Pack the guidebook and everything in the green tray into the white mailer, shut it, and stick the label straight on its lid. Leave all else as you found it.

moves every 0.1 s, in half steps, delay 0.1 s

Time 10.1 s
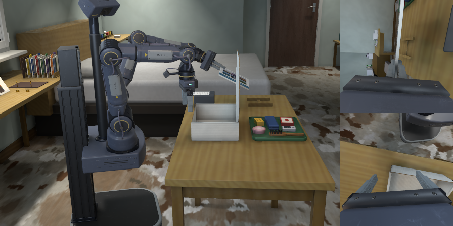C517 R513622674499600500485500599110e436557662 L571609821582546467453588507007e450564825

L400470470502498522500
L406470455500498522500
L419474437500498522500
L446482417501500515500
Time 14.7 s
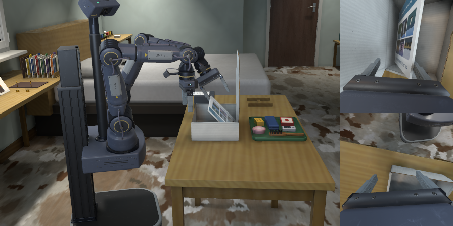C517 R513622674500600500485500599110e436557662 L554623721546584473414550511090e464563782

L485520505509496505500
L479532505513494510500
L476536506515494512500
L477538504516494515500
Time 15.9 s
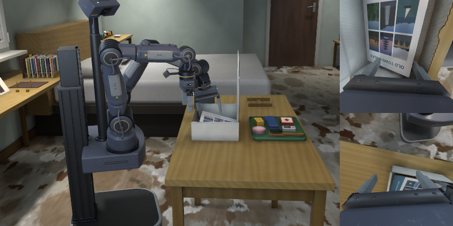C517 R513622674500600500485500599110e436557662 L543646723519598497403519513090e470569771

L489524502502500516500
L491514501500500511500
L492512503500500511500
L493514502502500511500
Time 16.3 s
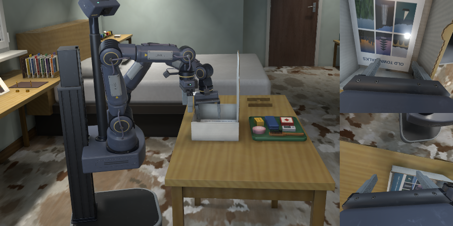C517 R513622674500600500485500599110e436557662 L541651723508600498401508513089e475573769

L496522500502500511500
L497520501501500509500
hold
hold
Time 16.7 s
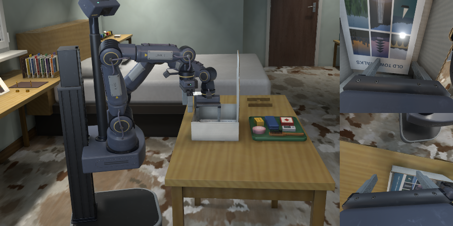C517 R513622674500600500485500599110e436557662 L541655723500600499401500513089e478577768

L497500501
hold
R504500501500494500490 L497482501
R510500502500484500500 L499452502
R519502501500474500500 L499422502
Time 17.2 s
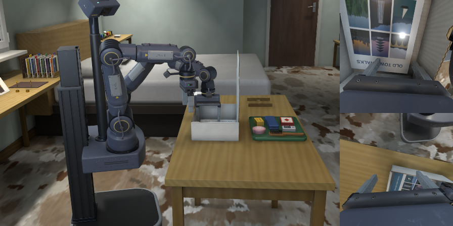C517 R514622674499600500480500598110e437557662 L541651723500600499401501513089e478576768

R523504500500468500500 L499402502
R528504500500464500500 L494398510500502500500
R528504500501464498500 L483408528500506500500
R528504500499462497500 L470432550500512500500
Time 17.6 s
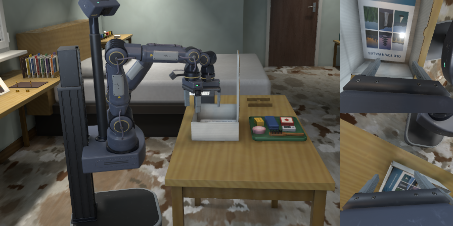C517 R520623674499600500459499591100e442556663 L540633725500600499401501514089e475574769

R528504500498462499500 L454470574500518500500
R528502500500464500500 L445498588500520500500
R528504500500464500500 L441506591500522500500
R529504498500464500500 L441508593502522501500
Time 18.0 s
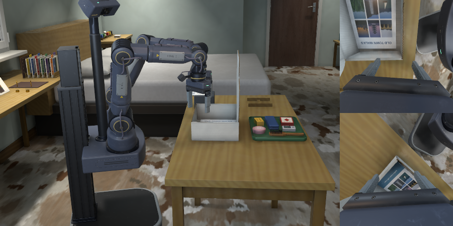C517 R526624673499600500436499577100e448557664 L531627740501600499404501527089e466564781

R529504498498462499500 L440508595502522501500
R528504500499464497500 L441506593500522500500
R528502500501464498500 L441506593500522500500
R528504500500462500500 L441506593500522500500
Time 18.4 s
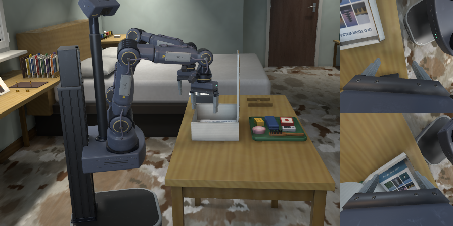C517 R533625673500600500415500553100e456558665 L517629763501600499410501544089e449556801

R528504500500462500500 L443506592502522501500
R528504500501464498500 L443506592502522501500
R528504500501464498500 L441508593500522500500
R524502499498466499500 L441508591500522500500
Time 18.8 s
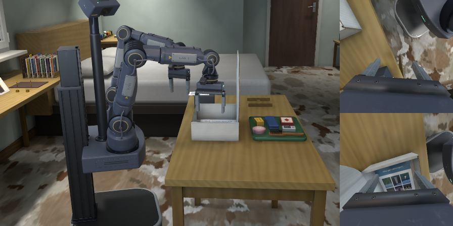C517 R540627673500600500404500528100e462559665 L504631782501600499419502559089e434555813

R520502499498472499500 L443506592502522501500
R513502499500482500500 L441506591501522503500
L442506589499522502500
L444506590500522500500
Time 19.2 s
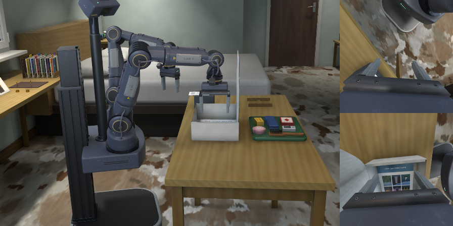C517 R543627672499600500401499514100e465561665 L492633801500600498430501571089e418557820

L443506592503522499500
L441508593502522501500
L441508591502522501500
L442508589502522501500
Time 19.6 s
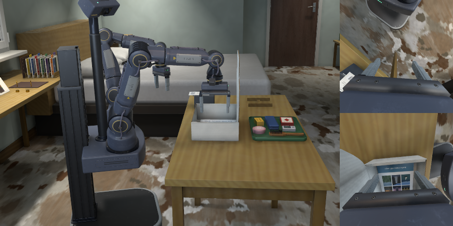C517 R543627673500600500401500514100e465561665 L482635818501600499441501580089e406559822

L442506589502522501500
L446506584500520500500
L457504567500516500500
L471502547502512501500
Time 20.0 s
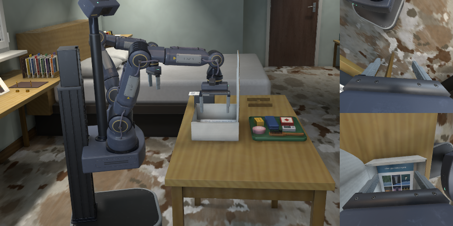C517 R543627673500600500401500514100e465561665 L470636836501600498453502588089e395562821

L488500521
hold
hold
hold
L498500499
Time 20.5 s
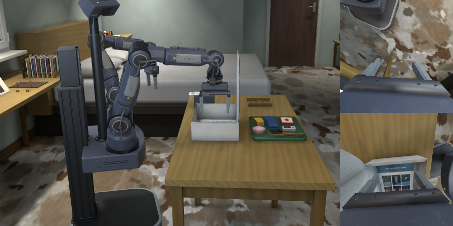C517 R543627673500600500401500514100e465561666 L468637841500600499457501590089e394562821

hold
R496498500 L498502499
hold
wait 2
R500528500
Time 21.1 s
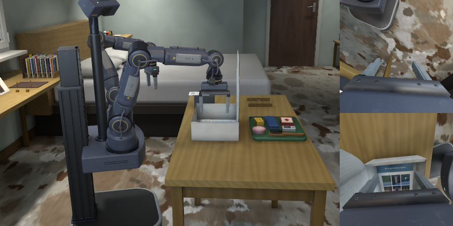C517 R542627673500600500401500514100e465560665 L468637840500600499457501590089e394562821

R501560498
R500580496
R496578488
R493554467
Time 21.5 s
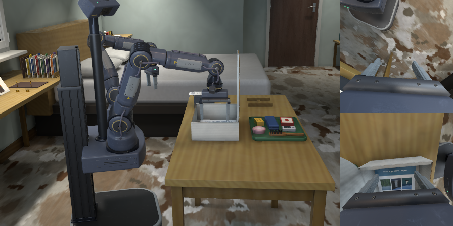C517 R543638672499600500401499514100e467561665 L468637840500600499457501590089e394562821

R490528447
R489508434
R488502431
R488498427
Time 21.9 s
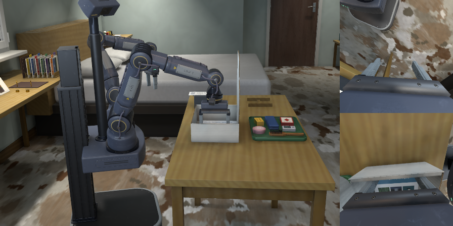C517 R541646663500600500401500514100e467562663 L468637841500600499457501590089e394562821

R488498431
R489498429
R488498431
R489498429
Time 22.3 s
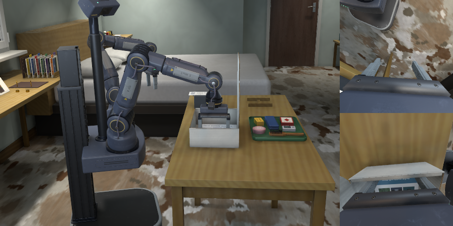C517 R539646647500600500401500514100e466563660 L468637841500600499457501590089e394562821

R489498429
R489498429
R487500428
R488500431
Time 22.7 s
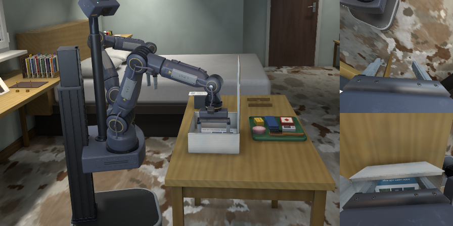C517 R537646633499600500401499515100e466564657 L468637840500600499457501590089e394562821

R488500431
R490500432
R489498434
R488498437
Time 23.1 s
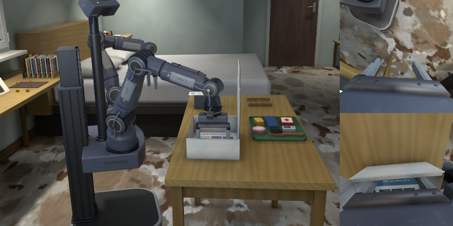C517 R535646617500600500401500514100e469568653 L468637840500600499457501590089e394562821

R489498444
R493498467
hold
hold
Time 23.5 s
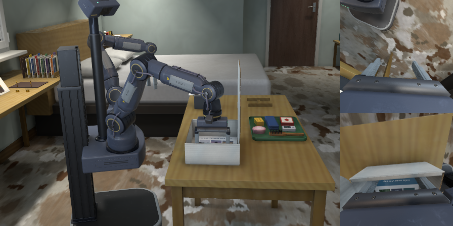C517 R533646608500600500401499514100e470570651 L468637840500600499457501590089e394562821

hold
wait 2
R501498503
hold
hold
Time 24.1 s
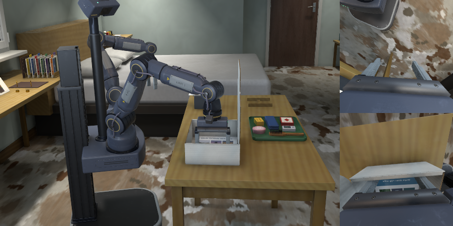C517 R534646608500600500401500515100e470570651 L468637840500600499457501590089e394562821

hold
R500470506
R499438513
R495414519500504500500
R488414521500512500500
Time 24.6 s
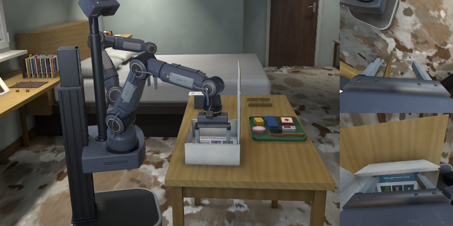C517 R534639609500600500401500515100e469569652 L468637840500600499457501590089e394562821

R477444527500524500500
R468480537500534500500
R465502540500538500500
R465506540500538500500
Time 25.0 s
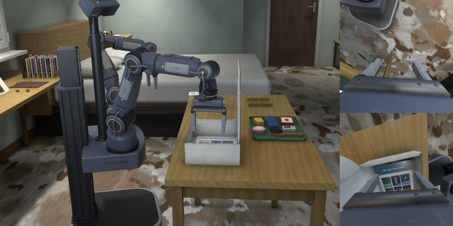C517 R529628616500600500406500534100e461563657 L468637840500600499457501590089e394562821

R465506540500538500500
R467506541500538500500
R466506543500540500500
R465506540500538500500
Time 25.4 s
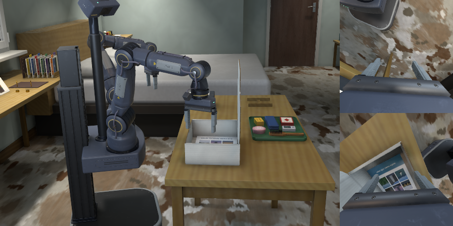C517 R523629624500600499417500556100e454559659 L468637840500600499457501590089e394562821

R464506542502538501500
R467506541503538499500
R464506542500540500500
R465506540500538500500
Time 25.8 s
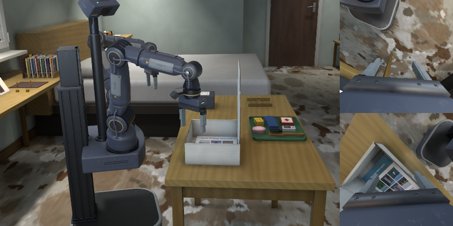C517 R515631633500600500439500580100e442557663 L468637840500600499457501590089e394562821

R467506541500540500500
R467506541502538501500
R467506541502538501500
R465506540500540500500
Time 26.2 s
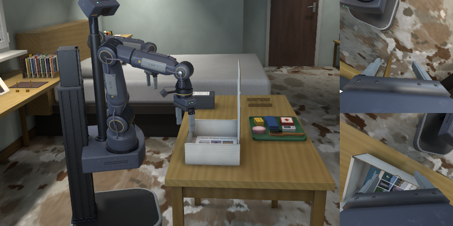C517 R508633642500600500464500593100e434556665 L468637840500600499457501590089e394562821

R465506540500540500500
R465506540500538500500
R467506541502538501500
R468506539502538501500
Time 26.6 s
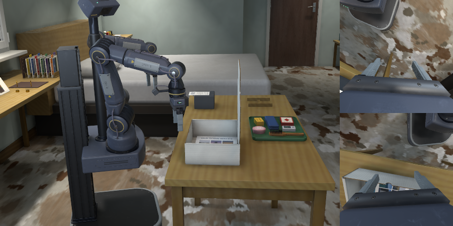C517 R500634651500600499492501600100e425556667 L468637840500600499457501590089e394562821

R472506534500534500500
R477504527500526500500
R486502514502514501500
hold
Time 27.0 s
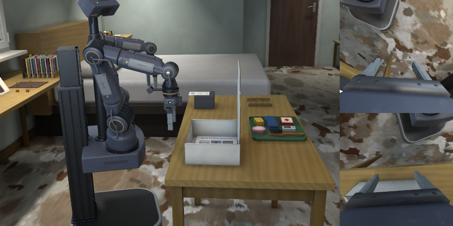C517 R495635657500600499513501599100e420556668 L468637840500600499457501590089e394562821

R500500500500500500500
hold
hold
hold
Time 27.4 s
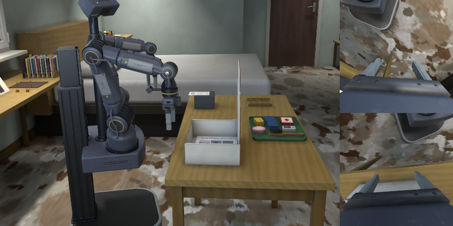C517 R495635658500600500515500599100e420556668 L468637840500600499457501590089e394562821

hold
hold
R499500497
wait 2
R500500500
hold
R500498500 L500496500
R500488500e502490501 L500488500e498492506
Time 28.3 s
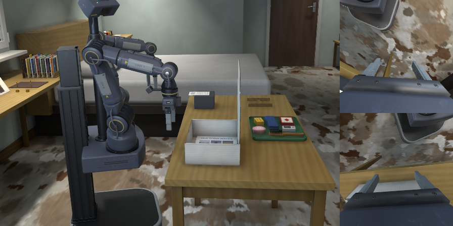C517 R495636657500600500515500599100e420556668 L468637840500600499457501590089e394562821

R500476500e502476501 L500478500e498480506
R498466499e500464500 L498468499e499466502
R498460499e500460500 L498458499e498460499
R500450500e497458501 L500448500e498458499
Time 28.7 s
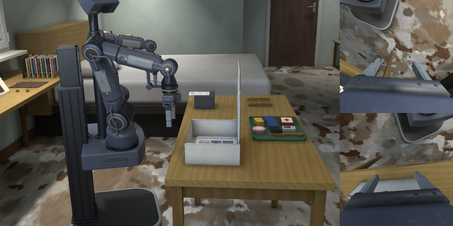C517 R495630657500600500515500599100e420550668 L468631840500600499457501590089e393556821

R500446500e497458501 L500446500e498458499
R500452500e498458499 L498452499e498458499
R500458500e500458500 L500458500e500458500
R500458500e500458500 L500458500e500458500
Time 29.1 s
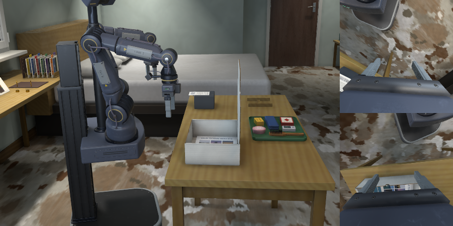C517 R495620657500600500515500599100e420543668 L468622840500600499457501590089e393549821

R498460499e500458500 L500458500e500458500
R498460499e500458500 L500458500e500458500
R500456500e500456500 L500456500e500458500
R500458500e502458501 L500460500e500458500
